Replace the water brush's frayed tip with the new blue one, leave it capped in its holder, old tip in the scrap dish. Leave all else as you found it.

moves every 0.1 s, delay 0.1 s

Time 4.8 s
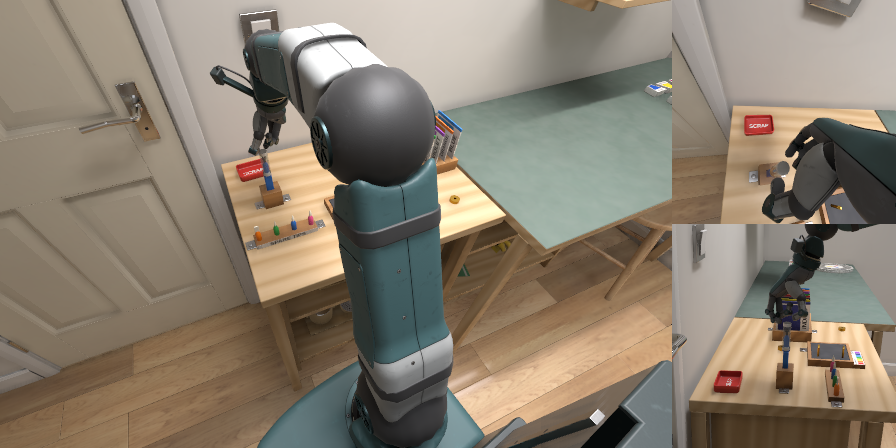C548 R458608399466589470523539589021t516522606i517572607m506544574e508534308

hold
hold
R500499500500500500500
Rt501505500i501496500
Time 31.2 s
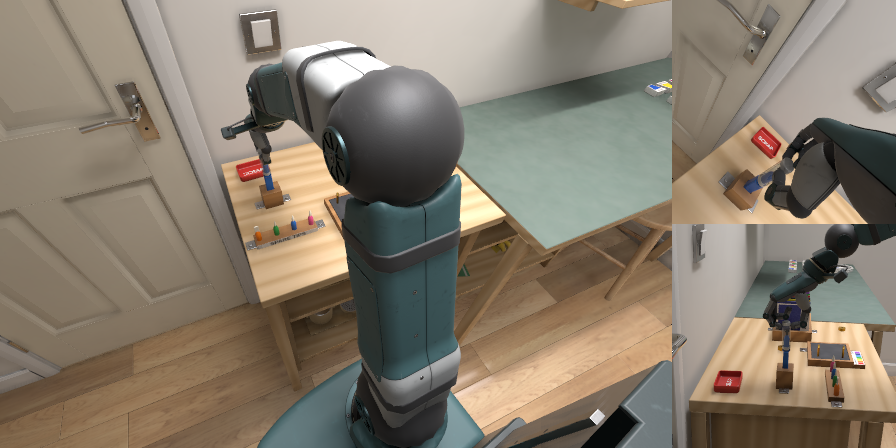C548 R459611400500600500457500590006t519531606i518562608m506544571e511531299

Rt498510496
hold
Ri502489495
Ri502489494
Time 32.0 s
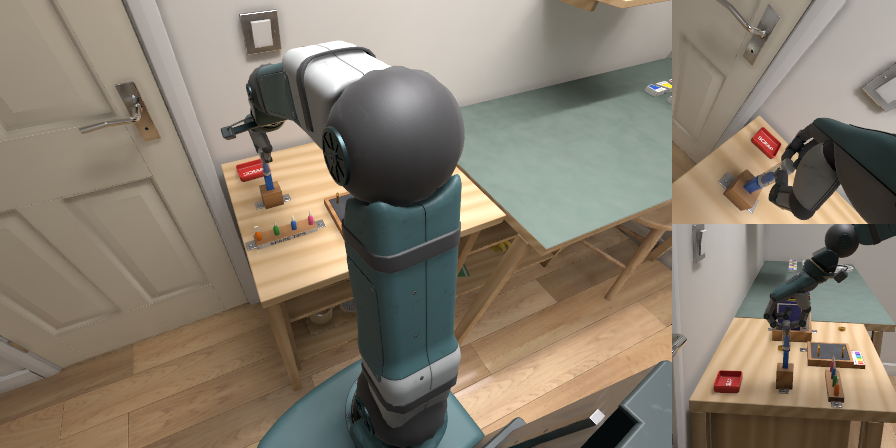C548 R459611400500600500457500590005t515533606i519561609m506544571e511531299

hold
Rt500499500i500502500
Rt500497500i501504500
hold
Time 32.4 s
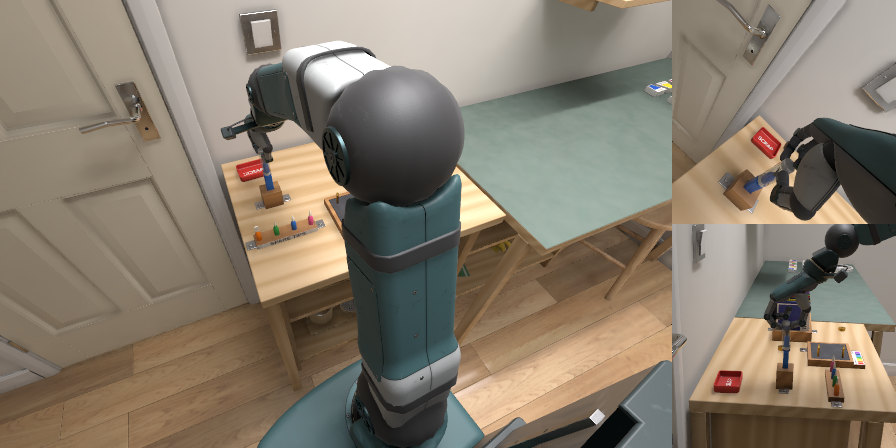C548 R459611400500600500457500590005t514532606i521562609m506544571e511531299

Rt502497500i499503500
Rt504498500i497502500
Rt505499500i496501500
Rt504500500i498499500
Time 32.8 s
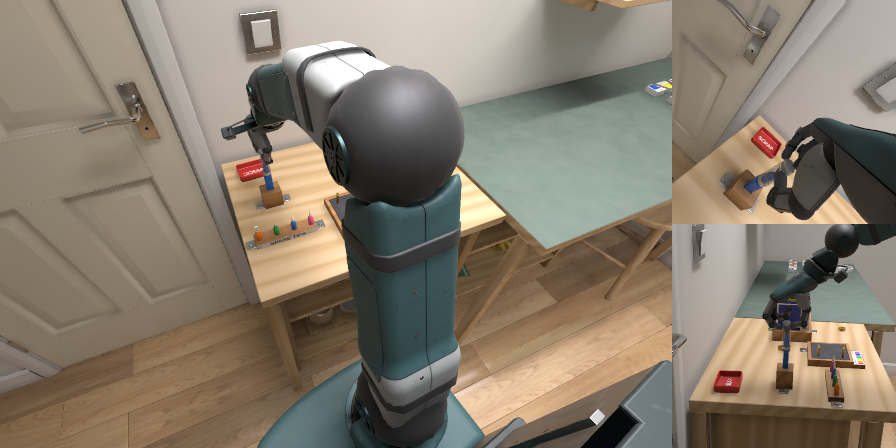C548 R459611400500600500457500590010t516529606i520566609m506544571e511531299

Rt502504499i500495499
Rt500509498i501490497
Rt500512496i502487495
Rt498509497
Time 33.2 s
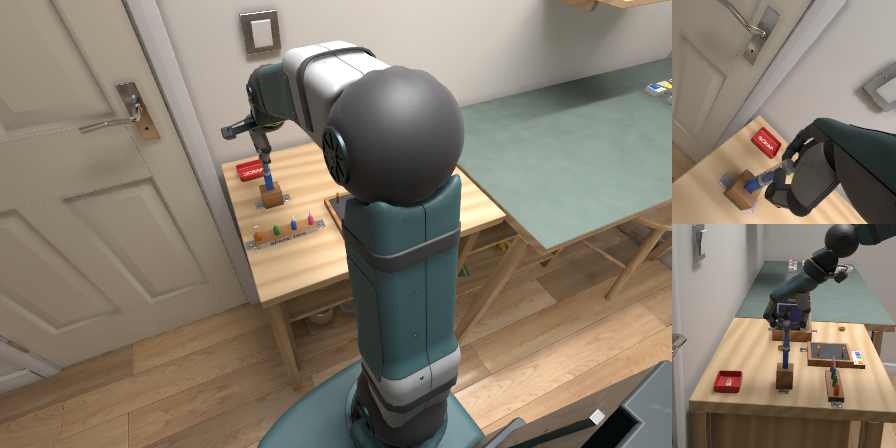C548 R459611400500600500457500590005t519532606i518562608m506544571e511531299

hold
Rt498509496
hold
hold
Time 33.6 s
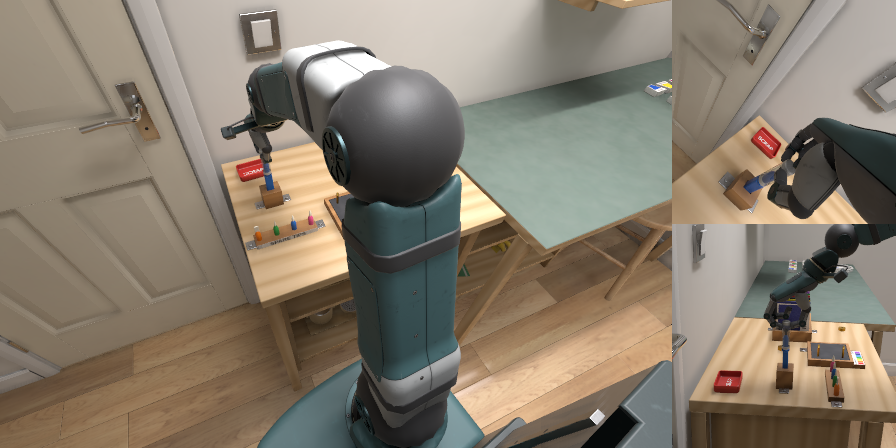C548 R459611400500600500457500590005t517533607i519561609m506544571e511531299

hold
hold
hold
hold
Rt503508496i501491496
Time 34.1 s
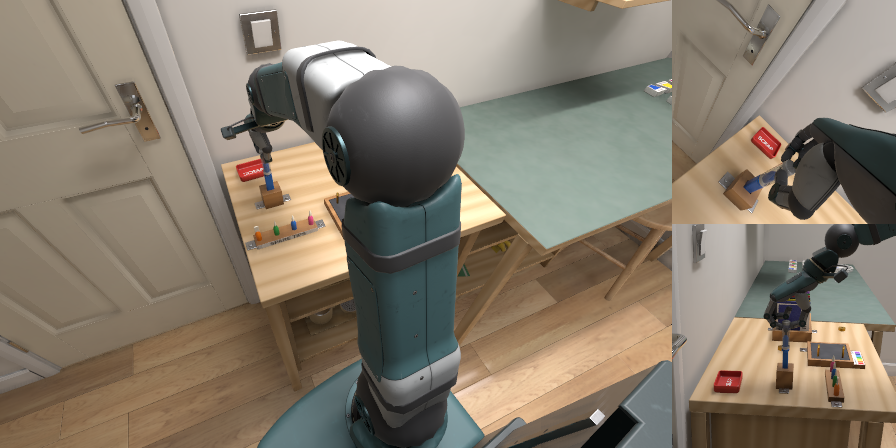C548 R459611400500600500457500590005t516533607i519561609m506544571e511531299

Rt503503498i500498498
Rt503497499i499504499
Rt501496500i499505500
hold
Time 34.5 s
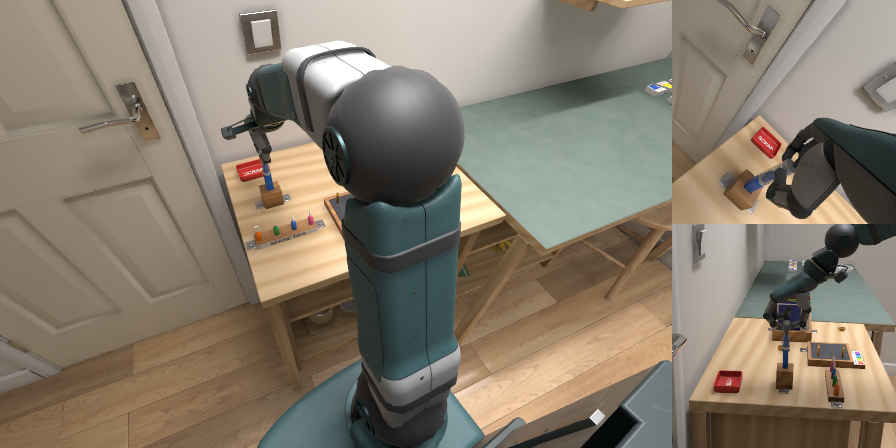C548 R459611400500600500457500590007t519532606i518563608m506544571e511531299

hold
hold
hold
Rm500500501
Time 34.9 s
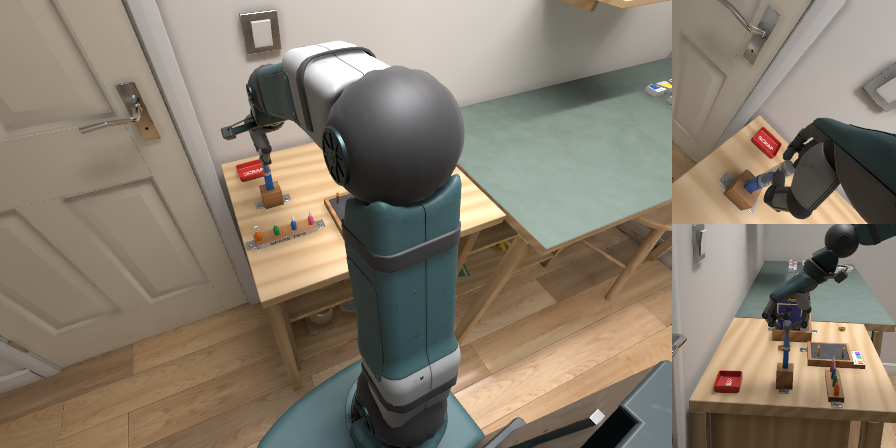C548 R459611400500600500457500590011t519529606i518566609m506544571e511531299

Rt499498500i500501499m500500503
Rt498499500
hold
Rt499505500i500495500
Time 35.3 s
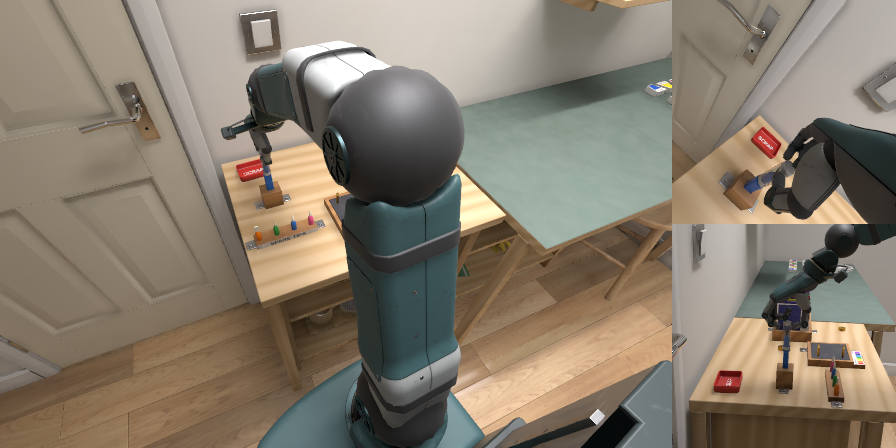C548 R459611400500600500457500590013t518528606i518567608m506543574e511531299

Rt500505500
Ri500495500
Ri501495500
Rt500498499i500498499
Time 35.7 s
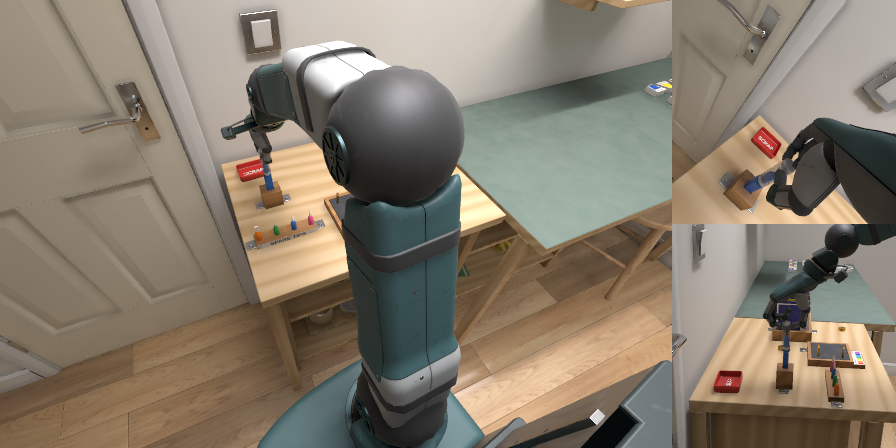C548 R459611400500600500457500590006t517532607i518562608m506543574e511531299

Rt500500498i500497498m500500498
R500499500t501503498i501497498m500500497
R500493500m500500497
R500488500t501505499i501495499m500500497
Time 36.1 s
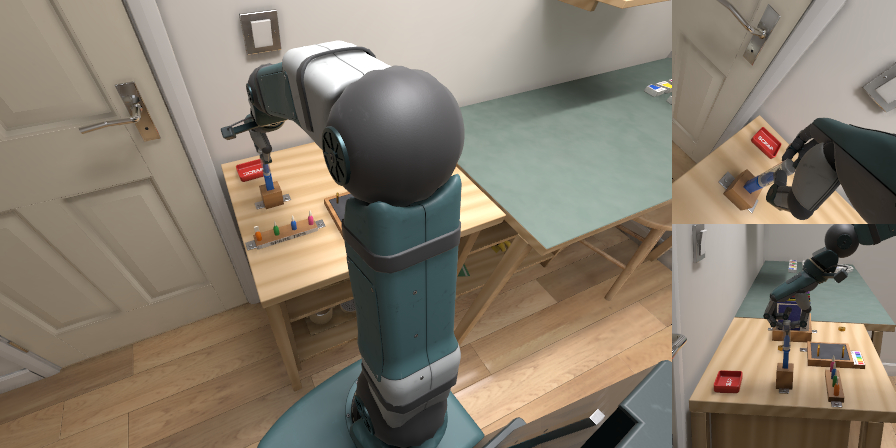C548 R459611400500600500457500590006t517531606i518561607m506544573e511531299

R500490500i501495498m500500497
Rt500505498i501494498m500500497
Rm500500497
Rt500506497m500500497
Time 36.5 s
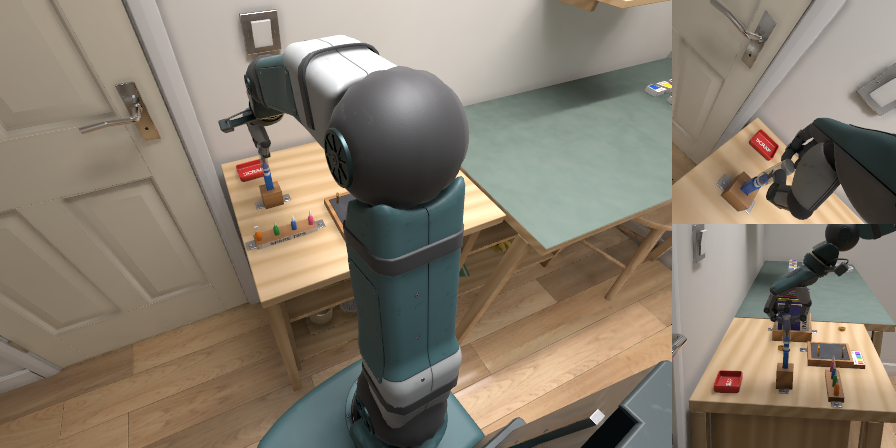C548 R459607400500600500457500590005t518532606i519561608m507544568e511531298

Ri500493497m500500497
Rm500500497
hold
Rt500505498m500501498
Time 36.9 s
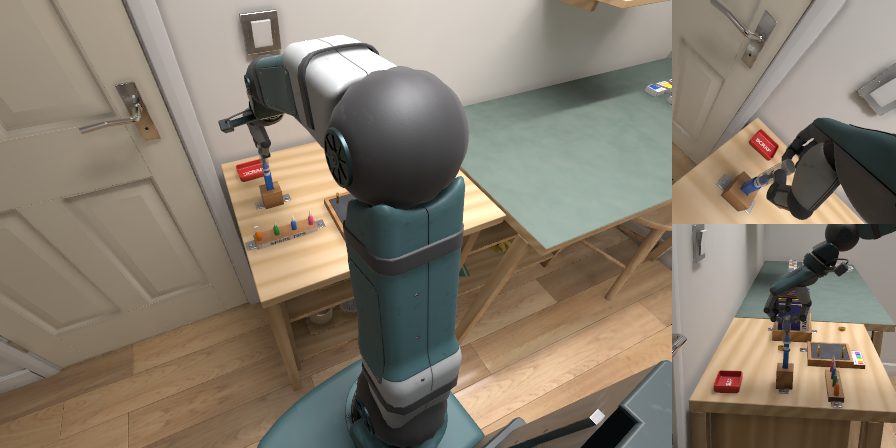C548 R459607400500600500457500590005t518532606i518561608m507544565e511531298

hold
hold
hold
R500487500
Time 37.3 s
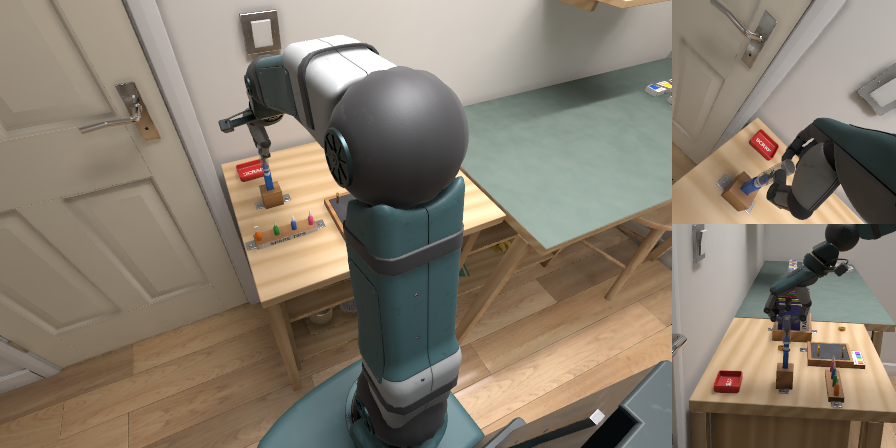C548 R459607400500600500457500590006t518532607i518561608m507545563e511531298

R500475500
R501470500
R502476501
R507489503500501500500
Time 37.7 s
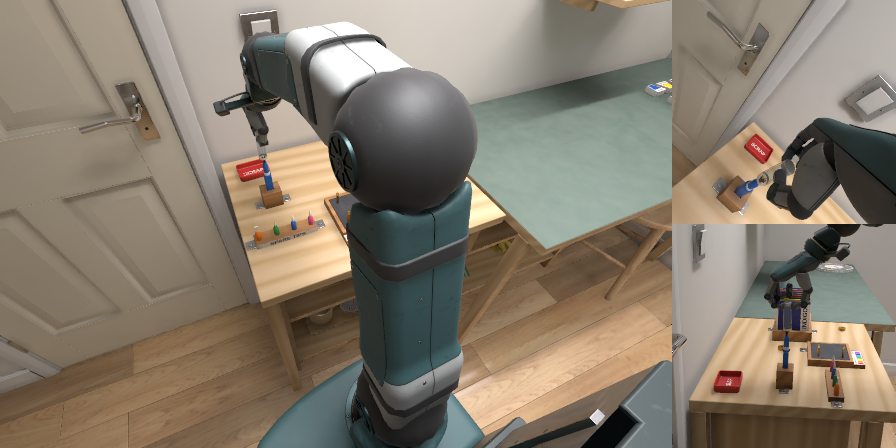C548 R459600400500600500457500590006t518532607i518561608m507545563e512530297

R514504505500503500500
R522521508500505500500
R527532510500506500500
R529540511500506500500
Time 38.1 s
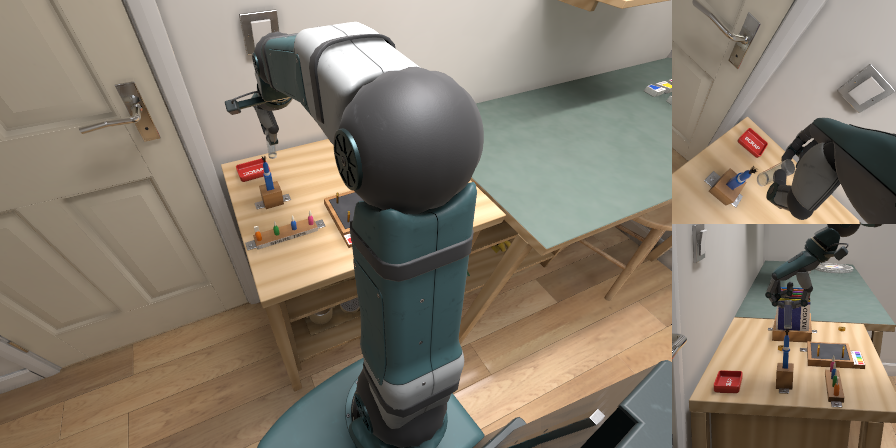C548 R466602402500600500462500593006t518532607i518561608m507545563e513530297

R528544511500506500500
R524547508500505500500
R518547506500504500500
R511542503
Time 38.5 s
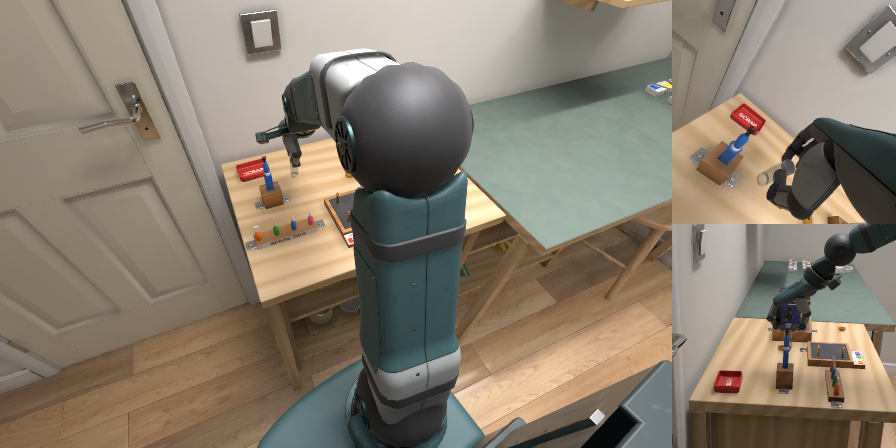C548 R476620406500600500470500595006t518532607i518561608m507545563e513531302

R506536502
R503526501
R502517500500500500500
R501508500
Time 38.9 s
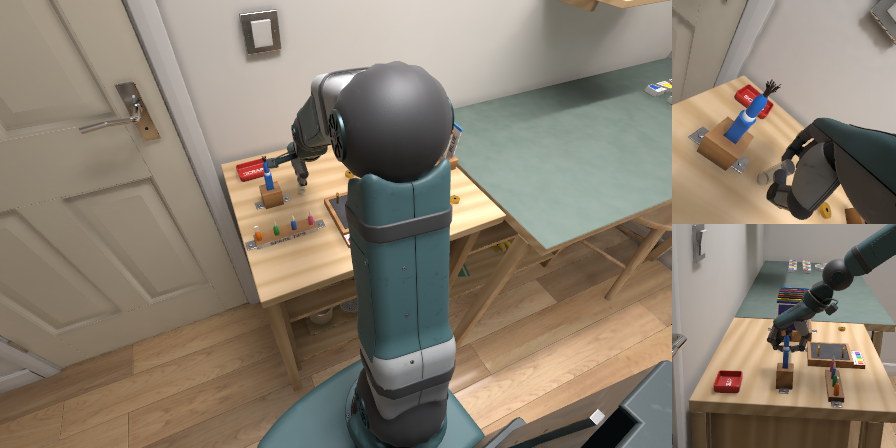C548 R478633406500600500471500596006t518532607i518561608m507545563e512534308

hold
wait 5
Rt500504498i501495497
Rt500501499i500498499
Rt500499500i500501500
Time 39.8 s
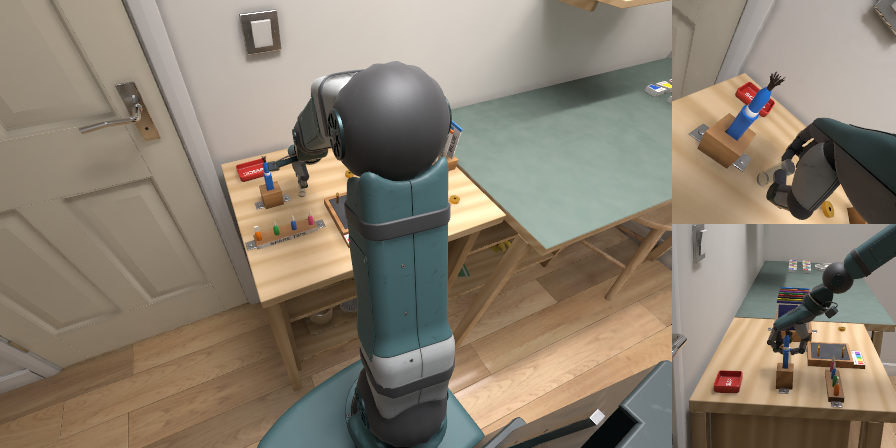C548 R478635407500600500471500596006t518532607i518561608m507545563e511534309

Rt500496501i500503500
Rt499494501i499505500
Rt499492500i499508499m500499505
Rt499496499i499505499m500500506
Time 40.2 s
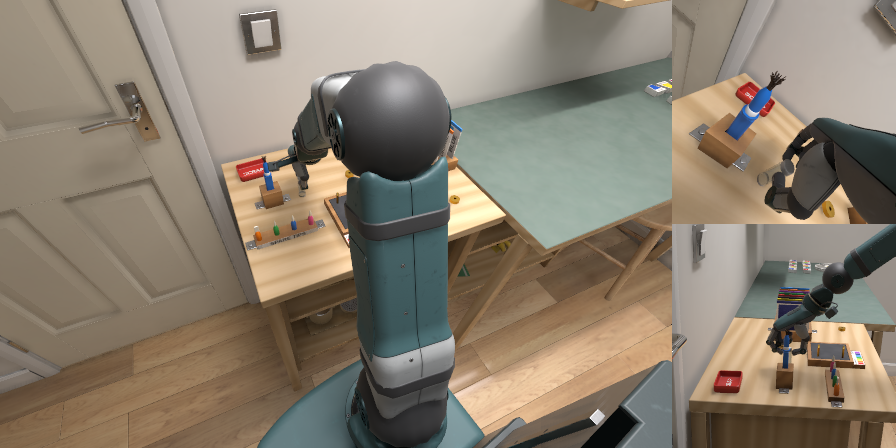C548 R478635407500600500471500596013t518527607i517565608m507545563e511534309

Rt500499499m500500506
R500498500i500499500m500500507
R498488500499501501500t500503499i500497499m500499504
R496477499498503502500t500501500i500500501m500500504
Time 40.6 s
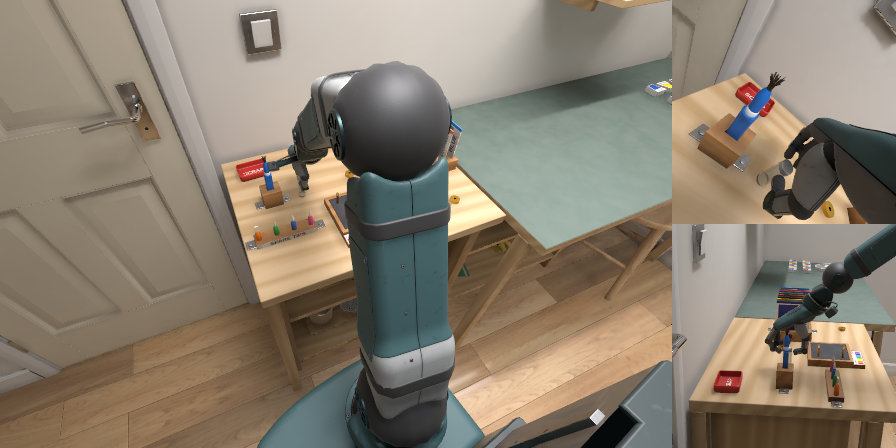C548 R478635406500600500471500596017t517524606i517569608m507544571e511534309

R491474496495506504500t500502500i500498500m500500501
R486476494492510507500i500501500m500500501
R482479493490512508500
R481479493489513508500i500501500
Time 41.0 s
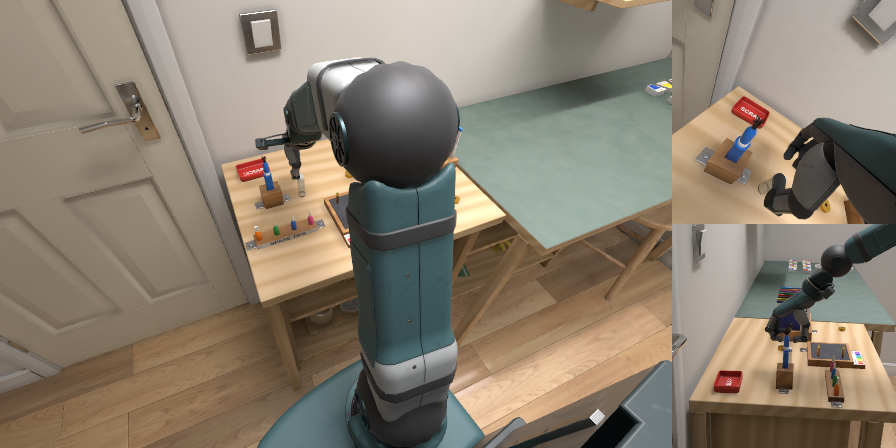C548 R473625404492599492481507598014t517527606i517567607m507544574e512533306

R481479493489513507500t500499500
R481479493490514506500
R481480492490514506500
R481482492490514505500
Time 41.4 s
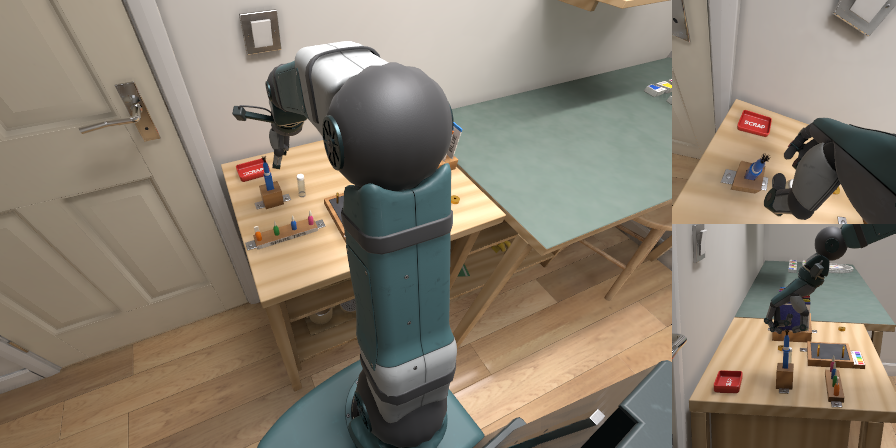C548 R466617402481596481497519598014t517526606i517568608m507543574e511533305

R485489494491514505500
R489499496491514504500
R494510497491515503500
R497518499491516503500
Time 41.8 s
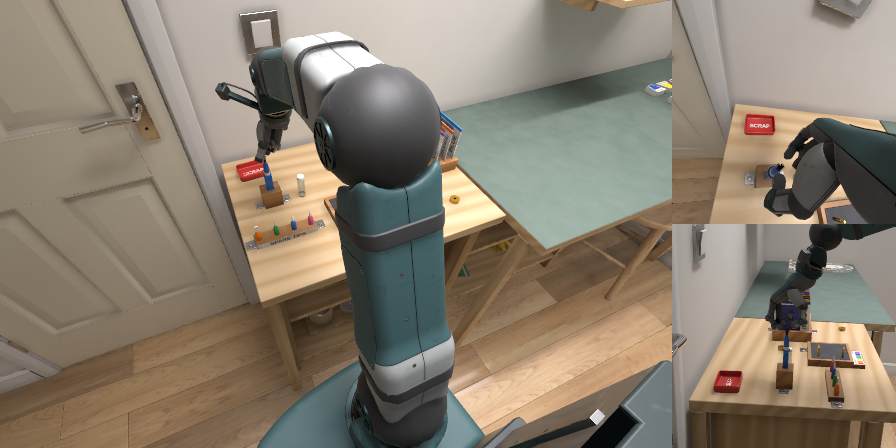C548 R459612398469591472517534592015t517526606i517568608m507543574e509533306

R499519500493515503500
R500517500494512502500
R501510499496507501500
R501504500
